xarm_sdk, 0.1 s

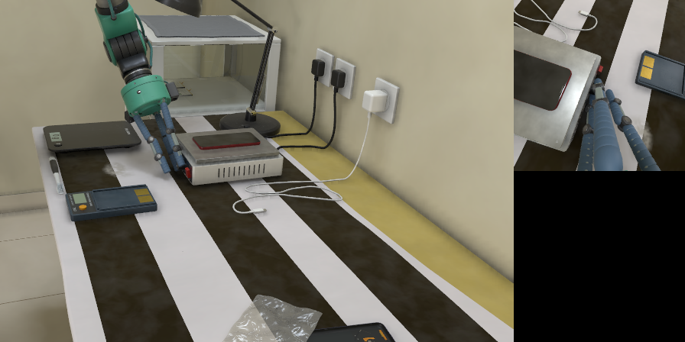R 340 538 699, 59 -27 -76, 18 -87 46, 26. Camera 938 -537 1242, -32 86 -41, 92 38 7
arm.set_servo_cartesian([340.2, 537.7, 699.1, 148.9, -27.7, 27.6])
arm.set_gripper_position(170)

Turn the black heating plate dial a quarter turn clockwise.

arm.set_servo_cartesian([340.2, 537.7, 698.7, 151.2, -27.2, 26.6])
arm.set_gripper_position(139)
